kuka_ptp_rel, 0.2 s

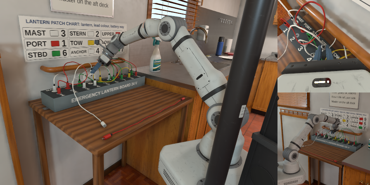R joints -22 40 69 41 55 -77, 685 388 137, 11 63 -77, 98 -18 0, 13. Torso joints 382. Base. Camera -376 521 392, 87 -35 -33, -35 -93 6

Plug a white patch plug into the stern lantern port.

PTP_REL {A1 1.14, A2 -1.76, A3 3.87, A4 1.17, A5 -0.87, A6 -2.70}
GRIP(6.5)
